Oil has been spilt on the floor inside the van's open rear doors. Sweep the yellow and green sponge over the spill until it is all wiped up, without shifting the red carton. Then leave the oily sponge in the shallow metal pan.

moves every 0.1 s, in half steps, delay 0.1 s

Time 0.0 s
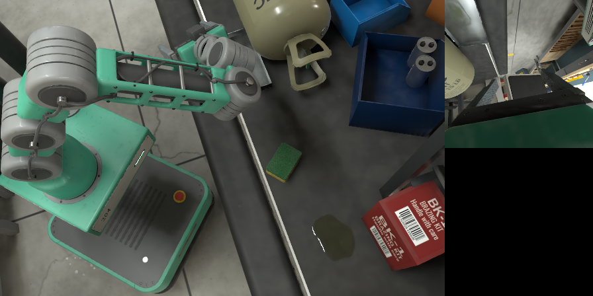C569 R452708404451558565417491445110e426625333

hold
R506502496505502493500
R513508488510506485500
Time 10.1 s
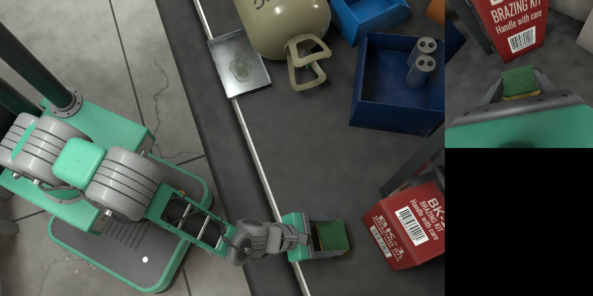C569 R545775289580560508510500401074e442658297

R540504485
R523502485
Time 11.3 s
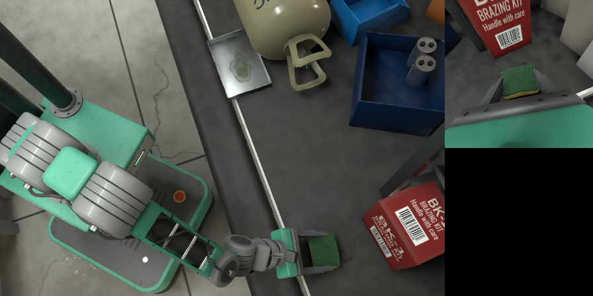C569 R535775280580560508510500400074e437657290

R552504503
R558504505
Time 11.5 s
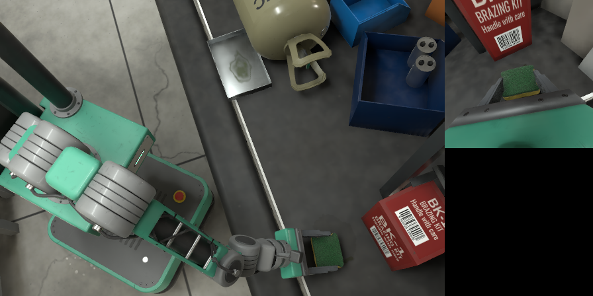C569 R540775280580560508510500400074e439658291

R560504506
R557504507
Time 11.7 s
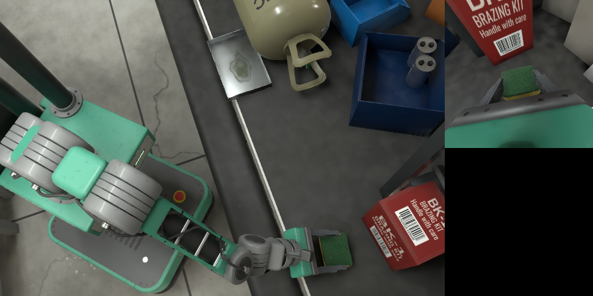C569 R546775280580560508510500401074e441660292

R554504505
R543504506
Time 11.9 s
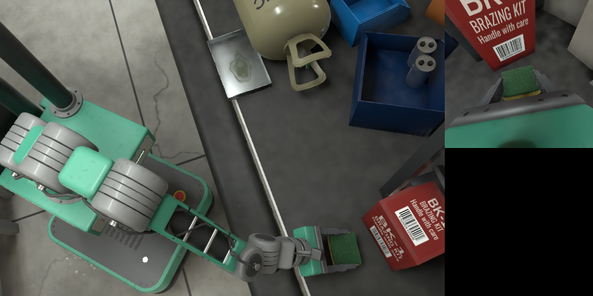C569 R551775281580560508510500401074e443663294

R527504502
hold
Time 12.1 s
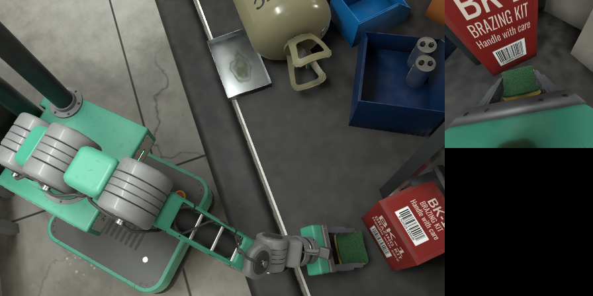C569 R554775281580560508510500401074e444664294

hold
R502504501
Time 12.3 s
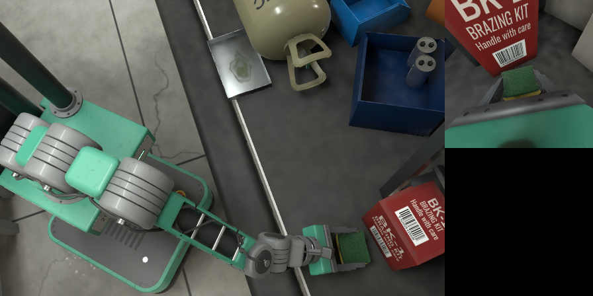C569 R554775281580560508510500400074e444664294

hold
R492504499
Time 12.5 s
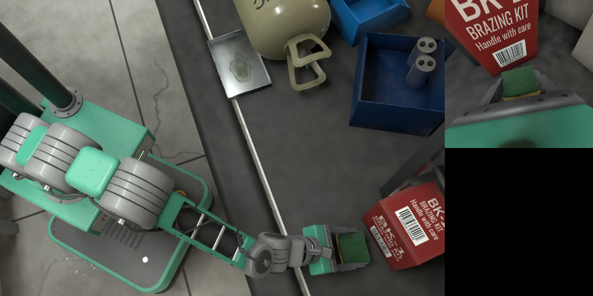C569 R554775281580560508510500400074e444664294

R471504498
R448504495
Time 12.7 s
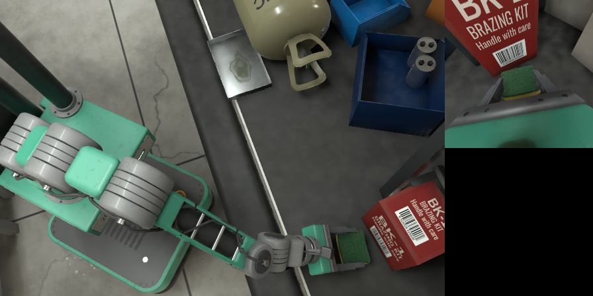C569 R552775281580560508510500400074e443663294

R432504493
R426504491
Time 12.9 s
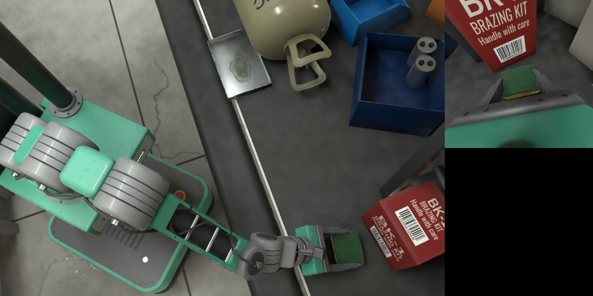C569 R546775281580560508510500400074e441660293

R426504491
R440506494
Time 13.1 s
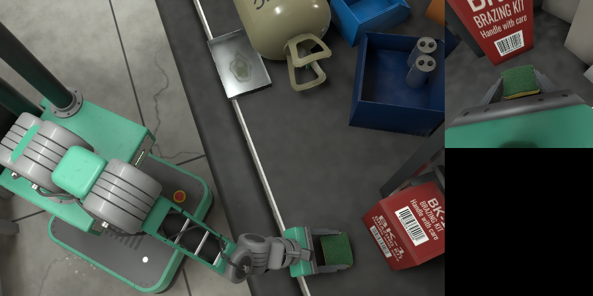C569 R540775280580560508510500400074e438658291

R461506500
R496506509
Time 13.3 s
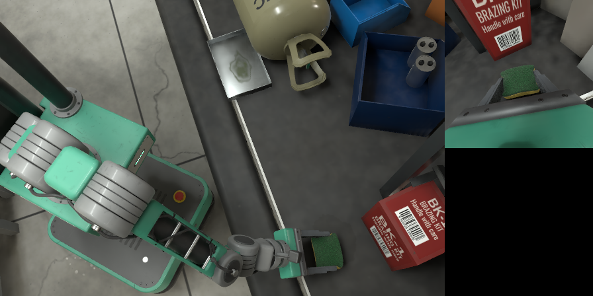C569 R535775280580559508510500400074e437657290

R530504518
R555504525
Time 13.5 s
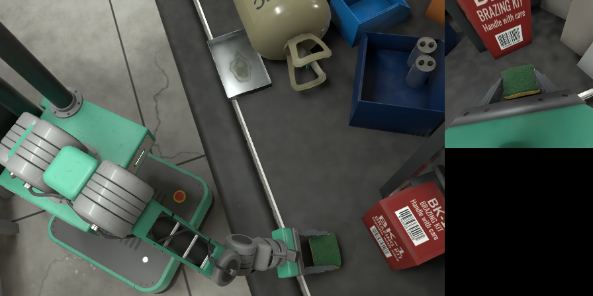C569 R537775281580560508510500400074e438657291

R567504526
R563504526
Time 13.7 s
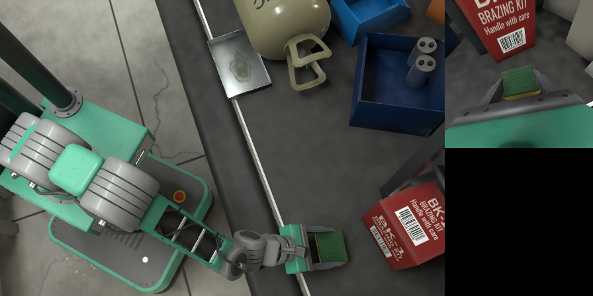C569 R543775283580560508510500400074e440659294

R553504524
R523504519
